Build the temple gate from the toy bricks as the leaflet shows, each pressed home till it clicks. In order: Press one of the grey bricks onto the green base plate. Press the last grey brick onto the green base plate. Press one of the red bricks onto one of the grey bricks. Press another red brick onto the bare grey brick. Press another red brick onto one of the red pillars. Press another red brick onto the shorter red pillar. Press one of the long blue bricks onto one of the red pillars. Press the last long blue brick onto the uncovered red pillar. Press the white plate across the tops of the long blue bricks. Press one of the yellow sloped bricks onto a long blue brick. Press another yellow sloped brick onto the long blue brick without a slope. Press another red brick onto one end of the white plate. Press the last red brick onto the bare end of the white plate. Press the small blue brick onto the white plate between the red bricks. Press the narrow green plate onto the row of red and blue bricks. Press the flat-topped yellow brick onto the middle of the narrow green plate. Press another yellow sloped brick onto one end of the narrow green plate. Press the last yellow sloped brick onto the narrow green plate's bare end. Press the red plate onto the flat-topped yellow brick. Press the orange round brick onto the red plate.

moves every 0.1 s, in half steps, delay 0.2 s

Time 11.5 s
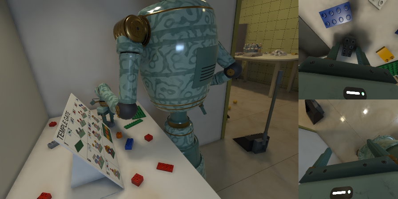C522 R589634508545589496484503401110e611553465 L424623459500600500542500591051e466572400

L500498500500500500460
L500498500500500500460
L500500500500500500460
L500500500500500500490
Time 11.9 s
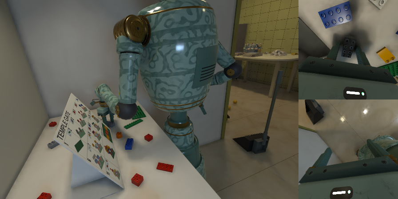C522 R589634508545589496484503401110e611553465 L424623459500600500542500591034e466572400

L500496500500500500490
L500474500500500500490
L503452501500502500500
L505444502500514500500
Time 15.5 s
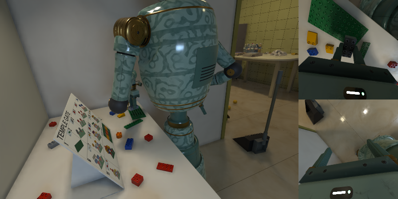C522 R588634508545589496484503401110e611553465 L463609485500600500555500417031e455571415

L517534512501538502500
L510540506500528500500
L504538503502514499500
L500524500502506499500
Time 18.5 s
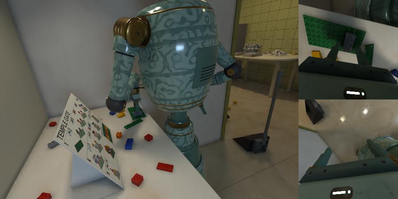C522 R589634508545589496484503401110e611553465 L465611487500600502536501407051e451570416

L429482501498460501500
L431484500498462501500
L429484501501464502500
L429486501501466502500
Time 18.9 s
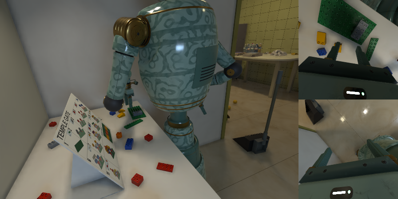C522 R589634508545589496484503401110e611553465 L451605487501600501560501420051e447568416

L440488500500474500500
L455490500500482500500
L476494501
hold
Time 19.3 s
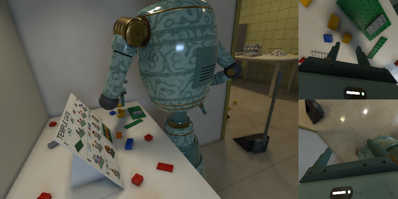C522 R588634508545589496484503401110e611553465 L437602488500600501575501434051e442566417

hold
hold
B498500495
B492501483
B484502465
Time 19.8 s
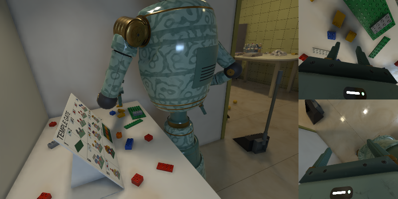C522 R589634508545589496484503401110e611553465 L435602488500600501577501436051e442565417

B477504449
B472505438
B471505434
L499500498500498500500 B473504438
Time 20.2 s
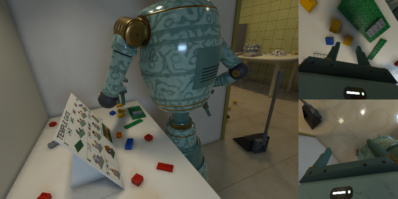C522 R597634498544589492475503403110e615553453 L442602491500600501571501430051e442565420

L500500500 B477503448
B483502463
B491501481
hold
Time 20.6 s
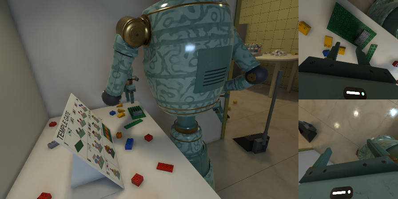C522 R612634474542589484458503410110e621553425 L459602496500600501557501418051e446565427

hold
hold
hold
hold
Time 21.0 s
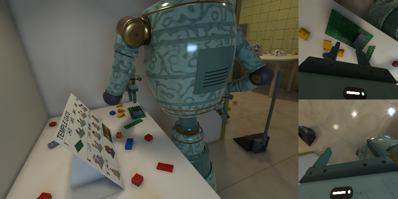C522 R613634471541589483456503410110e621553424 L460602497501600501555501417051e446565427

hold
hold
L477498511500500500531
L452498526
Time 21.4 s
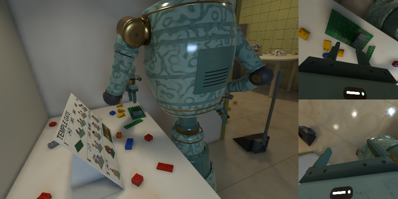C522 R613634471541589483456503410110e622553424 L460602497501600501555501417051e446565427

L428502540501504502500
L410506548502510504500
L399506554502512504500
L397506553503514505500e477474540
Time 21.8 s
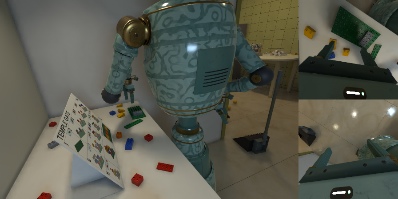C522 R613634471541589483456503410110e622553424 L450603503500600501554501416082e442562432

L390502545503516505500e476472536
L386498536504518507500
L384490521504518507500
L384486508504520507500
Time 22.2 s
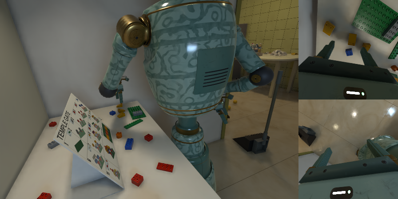C522 R613634471541589483456503410110e622553424 L428604513497600502545503411082e436556441

L385482496504520507500
L382478486504520509500
L385474478503522510500
L386470471503522510500
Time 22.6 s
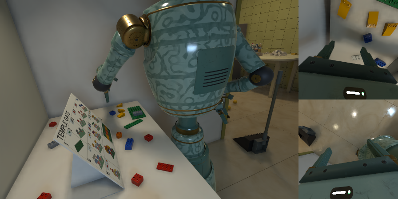C522 R613634471541589483456503410110e622553424 L404601514494600505532507405082e428548442

L392470466502522508500
L395470462502522508500
L396468460501522511500
L398466454501522511500
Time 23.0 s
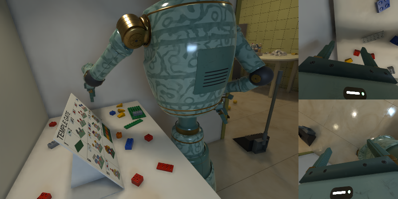C522 R613634471541589483456503410110e622553424 L381595508489599508516510402082e420541439

L400468446501522511500
L402470441500522509500
L407474432498522510500
L415478426499522512500
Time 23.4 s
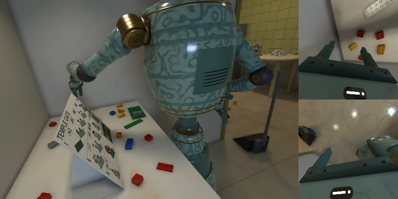C522 R613634471541589483456503410110e622553424 L360589499484598511499511401082e414533436

L429486414499522512500
L444496403498522510500
L463506393498522510500
L484514390498520510500
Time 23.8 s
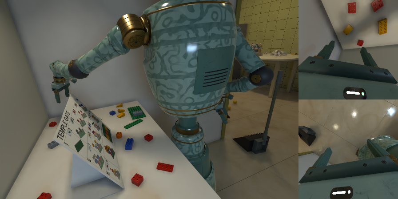C522 R613634471541589483456503410110e622553424 L344585485479597513485510402082e410530430

L506522390498520510500
L523528393498520510500
L536532400497518508500e517476376
L543536406499518507500e526478389
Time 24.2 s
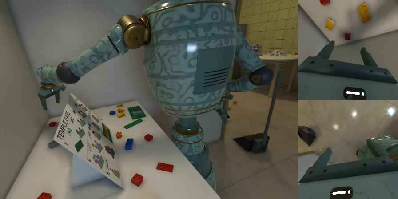C522 R613634471541589483456503410110e622553424 L340589460474595516468506406082e410528400

L546540408498516505500e535486403
L547544406496516506500e544496412
L547548406496514506500e553512421
L546552404496512506500
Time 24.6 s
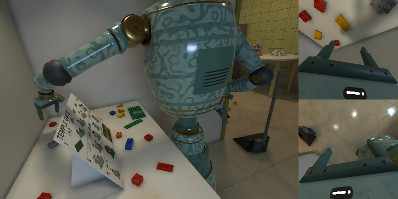C522 R613634471541589483456503410110e622553424 L349596440470594518456503410082e416525379

L538550414497508504500
L533548431
L522546454498502501500
L513542476
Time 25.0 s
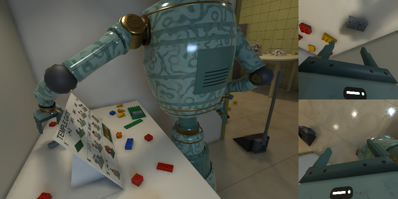C522 R613634471541589483456503410110e622553424 L358606422468593519449500414082e427529367

L505526491
L503510496
hold
hold
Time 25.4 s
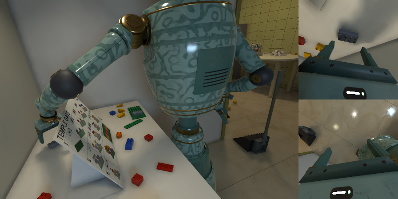C522 R613634471541589483456503410110e622553424 L360613417468593519449500414082e429532367

hold
Le487480500
Le471456501
L501500502e462442505
Le459440511
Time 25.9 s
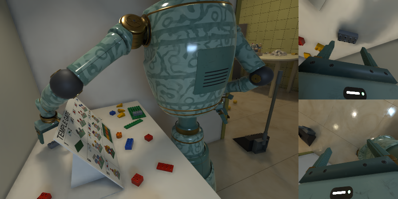C522 R613634471541589483456503410110e622553424 L360613417468593519449500414082e429530366

Le468450511
hold
hold
hold
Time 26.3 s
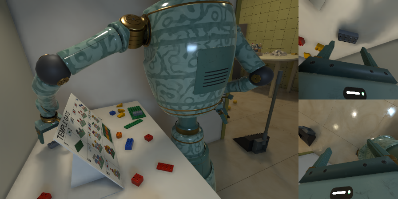C522 R613634471541589483456503410110e621553424 L360613417468593519449499414082e421519368

L505512502
L509524505500502500500
L508534503
L503536501
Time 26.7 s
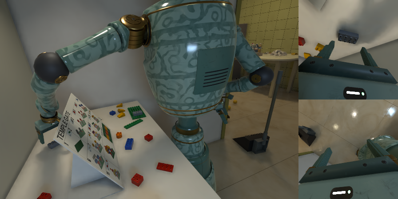C522 R613634471541589483456503410110e622553424 L361615417468593519449500414082e421520369

L500530500
L500518500
L502508499
hold
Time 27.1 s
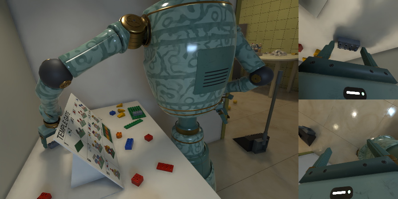C522 R613634471541589483456503410110e622553424 L361622418468593519448500414082e421525371

L500500500
L500500500500500500460
L500500500500500500460
L500500500500500500460
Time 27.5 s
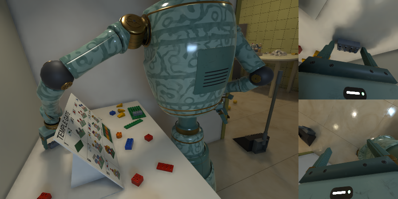C522 R613634471541589483456503410110e622553424 L361623418468593519448500414081e421525371

L500498500500500500490
L500498500500500500490
L500500500500500500490
hold
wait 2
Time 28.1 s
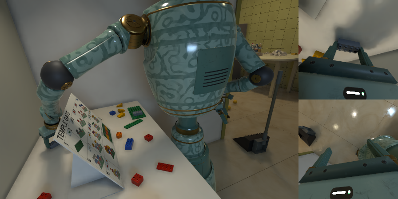C522 R613634471541589483456503410110e622553424 L361623418468593519448500414063e421525371

hold
L500472500
L498446505
L486432536
L473434569502498499500
L462436590502490499500
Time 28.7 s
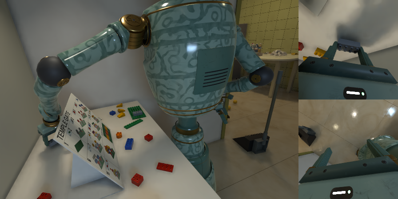C522 R613634471541589483456503410110e622553424 L361617418468593519448499414063e420520370

L461438593500480500500e459478558
L461438584500472500500e471504554
L463440578500468500500e486534549
L464444580500464500500
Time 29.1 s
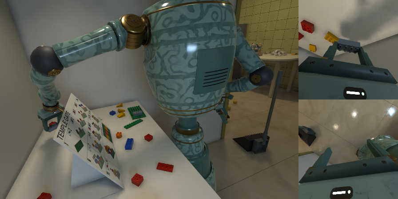C522 R613634471541589483456503410110e622553424 L354603436466593516457500410063e411514381

L463442587501460502500
L468444589501460502500
L479446588501460502500
L492452588501460502500
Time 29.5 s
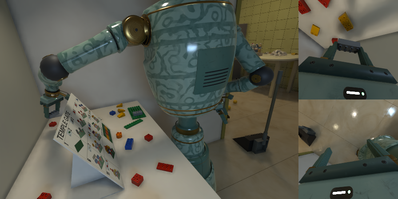C522 R613634471541589483456503410110e622553424 L346591453464593507482500402063e409526396

L503458588501460502500
L519466584500460500500
L532472580500458500500
L548484570501460502500
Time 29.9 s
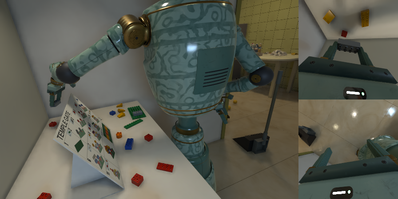C522 R613634471541589483456503410110e622553424 L345582471463593496510500401063e409531418

L560494564501460502500
L569504555500460500500
L574510546499458498500
L579514539500458500500
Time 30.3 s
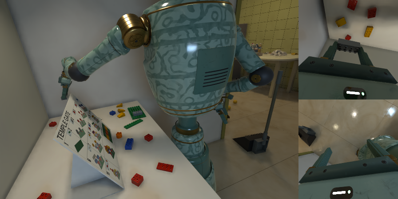C522 R613634471541589483456503410110e622553424 L354579484465593487535500406063e412533430

L581516534500458500500
L582518531500458500500
L583520528499458498500
L584522526499460498500
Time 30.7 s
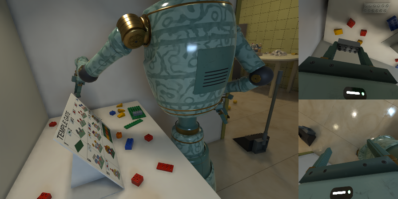C522 R613634471541589483456503410110e622553424 L372582494471593476564500423063e420539443

L586520525500460500500
L587520524500458500500
L589520523500458500500
L587520522500460500500e526508521
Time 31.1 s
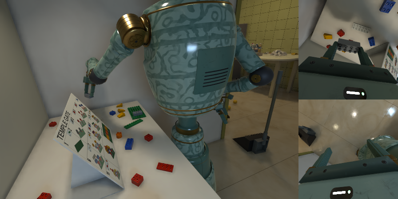C522 R613634471541589483456503410110e622553424 L389587499479593469583500444063e429545450

L583518520500464500500e495490507
L581518516500464500500e478480500
L589520514501460497500e477478502
L598522514501458497500e480476505
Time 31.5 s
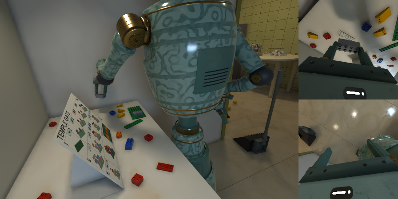C522 R613634471541589483456503410110e621553424 L407591504488593465595500468063e431545453

L606522513501458497500e484476508
L609524509499458498500e490480512
L613528507499458498500e503496512
L615534508501460497500e520514510
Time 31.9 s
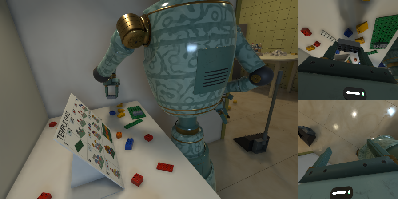C522 R613634471541589483456503410110e622553424 L428595507499593463600500496063e429540455

L613544507501464497500e536528509
L601554506500470500500e546534508
L578562504500480500500
L551564504502488499500
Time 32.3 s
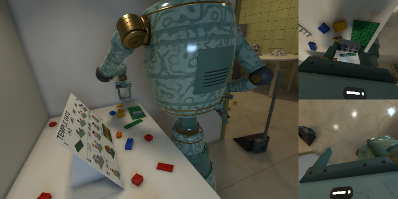C522 R613634471541589483456503410110e622553424 L451603508509592463597499523063e435545457

L523556502
L506542499
L502522499
hold
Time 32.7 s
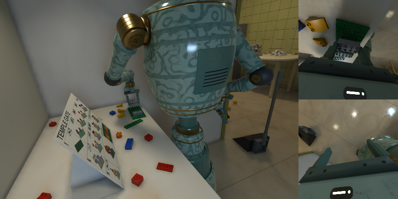C522 R613634471541589483456503410110e622553424 L461615509512592464595499530063e443550458

hold
hold
hold
L498504501501502502500
L497508504504502503500
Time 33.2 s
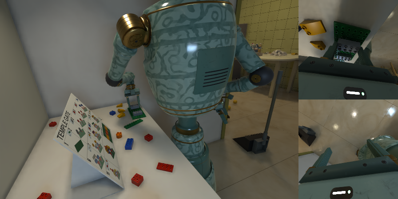C522 R613634471541589483456503410110e622553424 L461617509512593464595499530063e443550458

L497512504
L498510501
L500512500
L502516499
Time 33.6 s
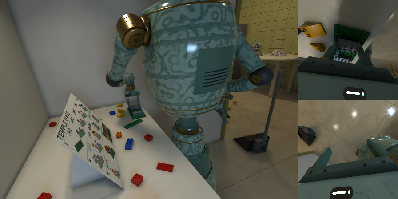C522 R613634471541589483456503410110e622553424 L460619509511593466596499529063e444551458

L502522499
L502528499
hold
L501528497
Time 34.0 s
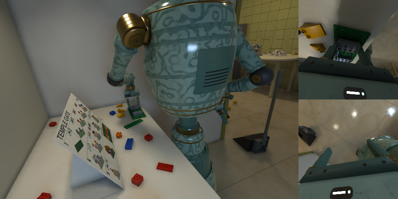C522 R613634471541590483456503410110e621552424 L460619509511593465596499529063e445550460

hold
hold
L501510497
L501496497
L504492498
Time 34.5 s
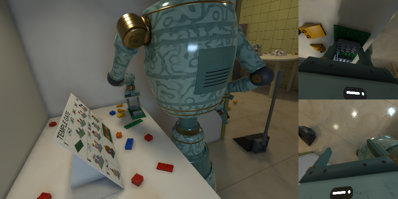C522 R613634471541590483456503410110e621553424 L460620509511593465596500529063e445550460

L504490498
L504496498
L500502500
L500506500
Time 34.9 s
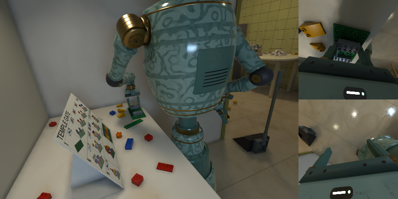C522 R613634471541589483456503410110e622553424 L460618509511593466596500529063e443551458

L500508500
L502512499
L502514499
L502520499
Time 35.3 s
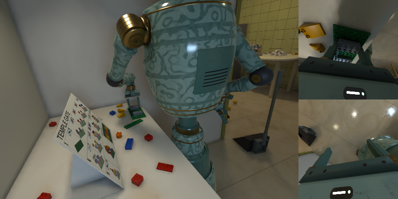C522 R613634471541589483456503410110e622552424 L460620509511593466596500529063e444551458

L501526497
hold
L501522497
hold
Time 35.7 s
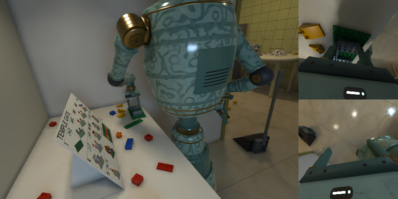C522 R613634471541590483456503410110e621552424 L460621509511593465596500529063e445551459

hold
L501510497
L501502497502500499516
L501500497
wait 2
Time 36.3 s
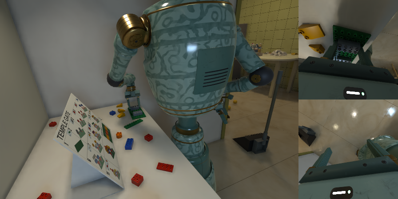C522 R613634471541589483456503410110e622553424 L460621509511593465596500529079e445551459

L500494500
L500472500
L496448500500496500500
L467434496498486505500
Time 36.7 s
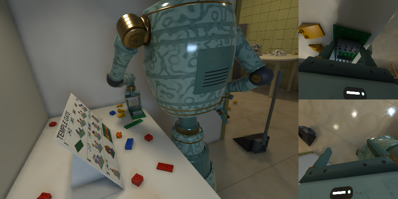C522 R613634471541589483456503410110e622553424 L460619509511593466596499529079e443551458

L435434490498474510472
L414446489497466512500
L409460487498462514500
L412472488500462513500e459480475
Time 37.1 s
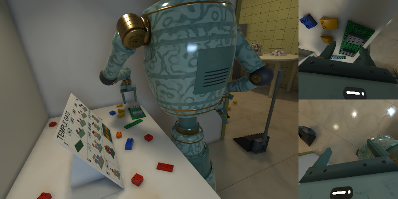C522 R613634471541589483456503410110e622553424 L449606508511594467590505544051e433545454

L413478487501462515500e465482475
L418484487501464515500e470484475
L421488488503464516500
L422492487503464516500
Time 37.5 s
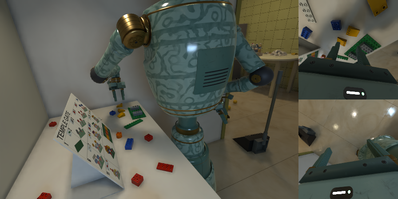C522 R613634471541589483456503410110e622553424 L431601505510595470574513566051e425541449

L423492489505464515500
L423496489506464517500
L423498489508464516500
L425502488508464516500
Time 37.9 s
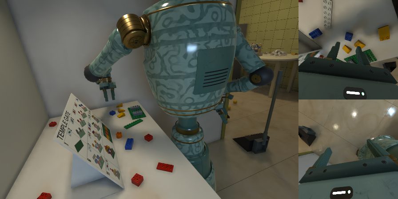C522 R613634471541589483456503410110e622553424 L415600503506597476552518584051e420538445

L424502486509464518500
L423506484509464518500
L422508482511466517500
L419512480511466519500
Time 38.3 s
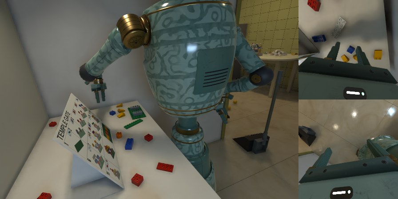C522 R613634471541589483456503410110e622553424 L399600500500598482526517595051e417536440

L418514478513468518500
L416518474513468518500
L413524471513468518500
L414530471513470518500
